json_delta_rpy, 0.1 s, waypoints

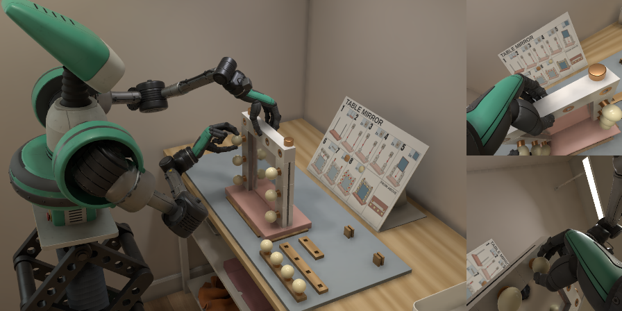R 512 119 227, 93 -34 -14, 24 28 93, 27, tips 14 23 125, 24 64 126, 6 66 125, -10 43 56, -22 42 51. L 563 -1 301, 0 -19 -98, -100 -1 0, 31, tips 15 -26 124, 21 -72 126, 4 -72 127, -12 -73 122, -27 -73 109. Base. Camera -106 -1275 1026, 35 80 -49, 91 -41 -2

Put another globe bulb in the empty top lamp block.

{"right": {"position": {"x": 3.2, "y": -1.1, "z": -1.4}, "rotation": {"roll": -0.3, "pitch": 0.2, "yaw": -0.3}, "grip": 0.36, "thumb": {"thumb_x": 0.2, "thumb_y": -4.1, "thumb_z": 0.0}, "index": {"index_x": 0.1, "index_y": 5.2, "index_z": 0.1}, "middle": {"middle_x": 0.0, "middle_y": 5.0, "middle_z": 0.1}, "ring": {"ring_x": -0.1, "ring_y": 0.2, "ring_z": -0.3}, "little": {"little_x": 0.7, "little_y": -0.8, "little_z": 0.9}}, "left": {"position": {"x": 1.1, "y": 0.1, "z": -0.9}, "rotation": {"roll": 0.0, "pitch": 0.3, "yaw": 0.2}, "grip": 0.17, "thumb": {"thumb_x": 2.5, "thumb_y": -16.2, "thumb_z": -4.8}, "index": {"index_x": -0.2, "index_y": 8.5, "index_z": -2.0}, "middle": {"middle_x": 0.0, "middle_y": 4.6, "middle_z": -1.1}, "ring": {"ring_x": -0.4, "ring_y": 2.3, "ring_z": -0.4}, "little": {"little_x": 0.0, "little_y": -0.1, "little_z": 0.0}}, "base": {"forward": 0.1, "left": -0.1, "turn_left": 0.0}}
